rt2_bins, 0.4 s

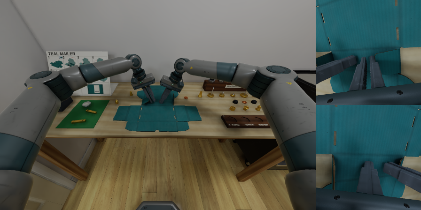R 688 -23 18, 1 41 -91, 0 91 41, 0. L 688 35 30, -1 -35 -94, 0 94 -35, 9. Base. Head 0 40. Camera 141 0 451, 76 0 -65, 0 -100 0

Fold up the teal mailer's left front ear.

0 57 131 140 128 128 128 255 71 156 135 154 126 128 167 128 128 128 128 128
